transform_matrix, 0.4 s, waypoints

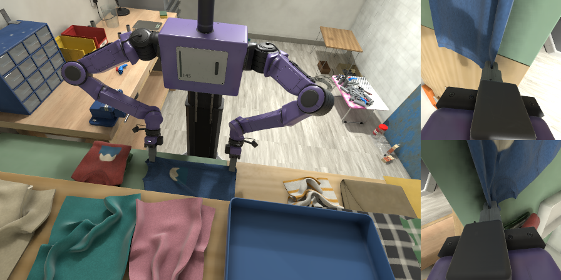R 332 -198 816, 48 0 -88, 88 0 48, 4. L 333 185 817, 47 0 -88, -88 1 -47, 4. Base. Camera 913 91 1686, -65 -2 -76, -11 99 6
right matrix: 0.002 0.880 0.476 0.332 1.000 -0.004 0.003 -0.198 0.005 0.476 -0.880 0.816; gripper: 0.004
left matrix: -0.007 -0.883 0.470 0.333 -1.000 0.006 -0.004 0.185 0.001 -0.470 -0.883 0.817; gripper: 0.004
base: 0.000 0.000 0.000

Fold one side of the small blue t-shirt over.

right matrix: 0.003 0.881 0.474 0.322 1.000 -0.004 0.002 -0.199 0.004 0.474 -0.881 0.811; gripper: 0.000
left matrix: -0.006 -0.883 0.469 0.323 -1.000 0.005 -0.003 0.186 0.000 -0.469 -0.883 0.812; gripper: 0.000
